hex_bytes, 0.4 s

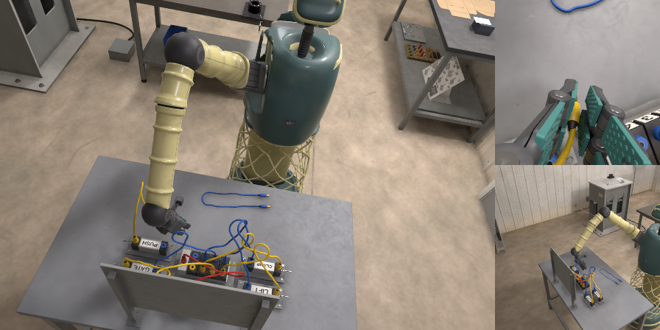R -105 1187 610, 27 92 29, 73 0 -69, 13. Base. Camera 1299, 9 79 61, 99 -11 0

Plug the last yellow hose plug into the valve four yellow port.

82EAA669D8902DB3E4F0F800800800
